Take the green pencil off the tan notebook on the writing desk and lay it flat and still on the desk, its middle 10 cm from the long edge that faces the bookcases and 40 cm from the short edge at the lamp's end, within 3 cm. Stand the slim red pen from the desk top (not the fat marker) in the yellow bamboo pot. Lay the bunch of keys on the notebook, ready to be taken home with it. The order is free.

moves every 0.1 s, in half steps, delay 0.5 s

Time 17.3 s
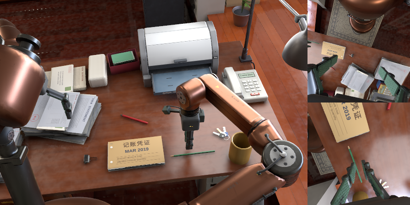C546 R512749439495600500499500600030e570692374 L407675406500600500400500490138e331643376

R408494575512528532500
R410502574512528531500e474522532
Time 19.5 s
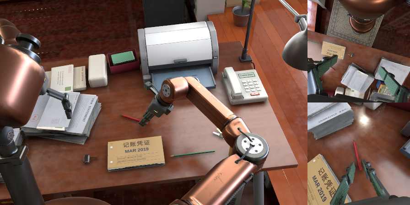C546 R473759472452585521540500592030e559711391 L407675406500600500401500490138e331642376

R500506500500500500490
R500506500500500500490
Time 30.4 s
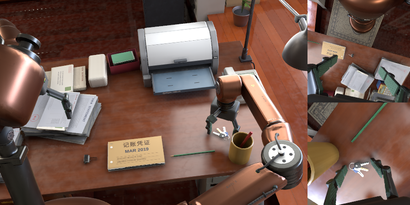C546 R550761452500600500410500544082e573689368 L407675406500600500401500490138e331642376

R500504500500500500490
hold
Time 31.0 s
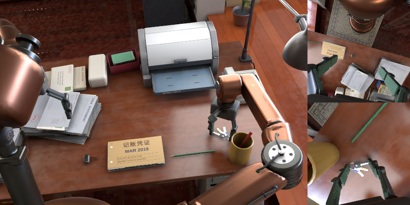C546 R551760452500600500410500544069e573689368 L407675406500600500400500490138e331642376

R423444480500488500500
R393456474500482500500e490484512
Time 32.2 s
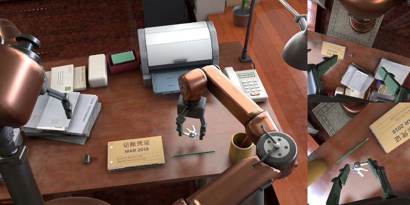C546 R510747442501600500402500522068e567687377 L407675406500600500400500490138e331642376

R372512467499478502500
R387528472499482502500
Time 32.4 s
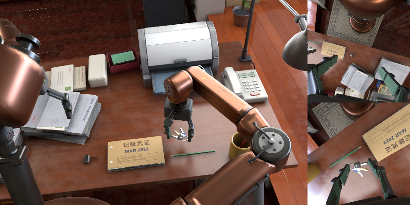C546 R499747439500600500401500516068e564688382 L407675406500600500400500490138e331642376

R409542476499484502500
R446548486
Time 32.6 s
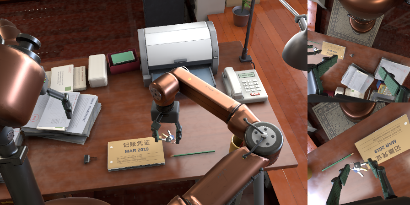C546 R490746437501600500401501511068e559688388 L407675406500600500400500490138e331642376

R477544493
R496530499
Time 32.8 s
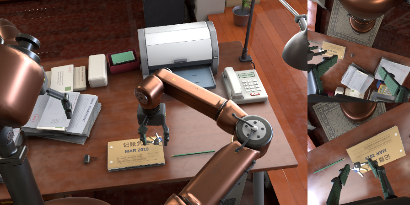C546 R475747433501600500400501502068e553689395 L407675406500600500401500490138e331642376

hold
hold
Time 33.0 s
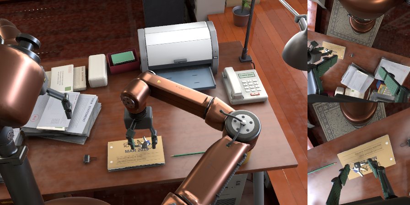C546 R468749432501600500400501498068e547691400 L407675406500600500401500490138e331642376

hold
hold
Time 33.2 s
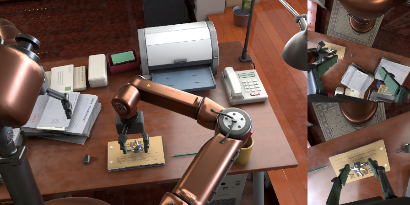C546 R463754430501600500400501495068e545694402 L407675406500600500400500490138e331642376

R500502500500500500516
hold
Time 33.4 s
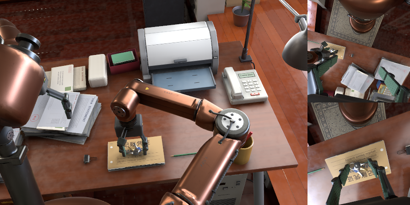C546 R463756430500600500400500495068e545694402 L407675406500600500400500490138e331642376

hold
hold
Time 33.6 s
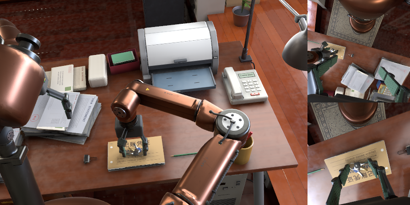C546 R463756430500600500400500495068e545694402 L407675406500600500401500490138e331642376

hold
hold
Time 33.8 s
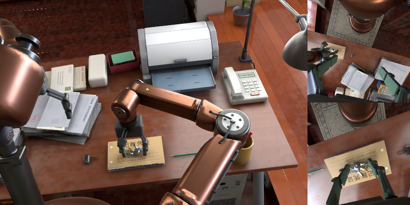C546 R463756430500600500400500495070e545694402 L407675406500600500401500490138e331642376

hold
hold
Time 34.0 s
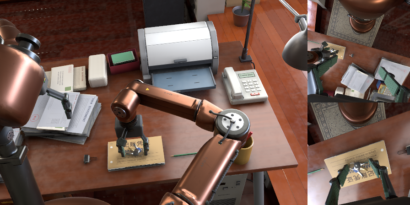C546 R463756430500600500400500495084e545694402 L407675406500600500401500490138e331642376

R501486498
R503470497e504476495
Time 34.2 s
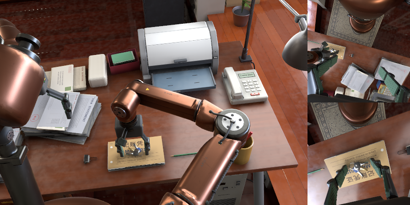C546 R463756430500600500400500495085e545694402 L407675406500600500401500490138e331642376

R515446485e511460484
R527434472500500500516
R544428456
R556432443
R561442439
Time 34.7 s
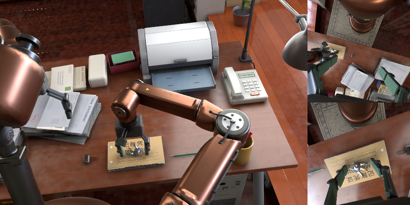C546 R463755430500600500400500495085e545693402 L407675406500600500401500490138e331642376

R561448439
R553460446
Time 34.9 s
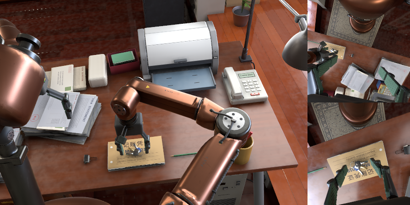C546 R465748428500600500400500495085e547690400 L407675406500600500400500490138e331642376

R541470458
R524484476
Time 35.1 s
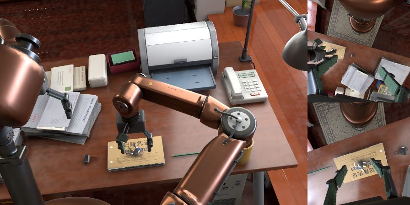C546 R470741424500600500400500495099e552687395 L407675406500600500400500490138e331642376

hold
hold
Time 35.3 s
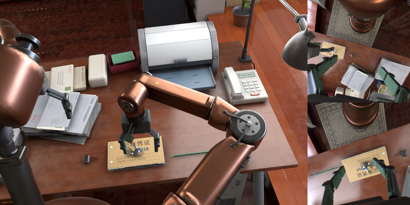C546 R474737420500600501400500495101e557684389 L407675406500600500401500490138e331642376

hold
hold
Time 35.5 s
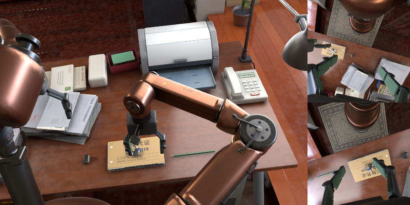C546 R479734415499600501400499495101e561682384 L407675406500600500401500490138e331642376

hold
hold
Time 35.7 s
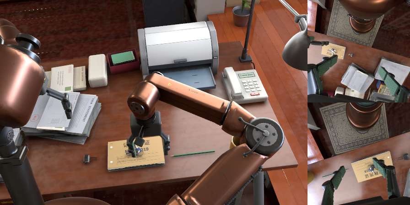C546 R481732413500600500400500495101e562682383 L407675406500600500401500490138e331642376

hold
hold
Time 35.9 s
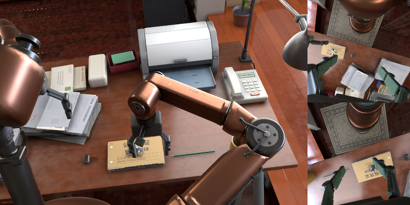C546 R481732413500600500400500495101e562682383 L407675406500600500401500490138e331642376

hold
hold
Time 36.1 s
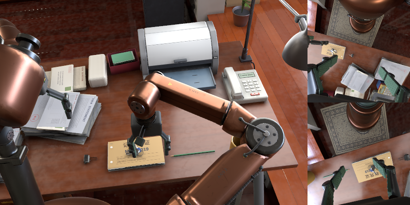C546 R481732413500600500400500495101e562682383 L407675406500600500400500490138e331642376

hold
hold
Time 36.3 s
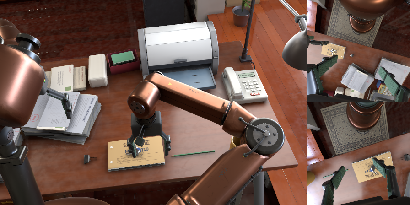C546 R481732413500600500400500495101e562682383 L407675406500600500400500490138e331642376

hold
hold
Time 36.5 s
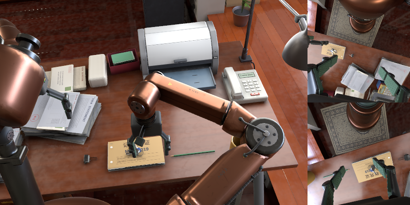C546 R481732413500600500400500495101e562682383 L407675406500600500400500490138e331642376

hold
hold
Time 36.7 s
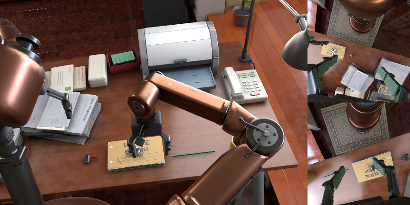C546 R481732413500600500400500495101e562682383 L407675406500600500400500490138e331642376

done
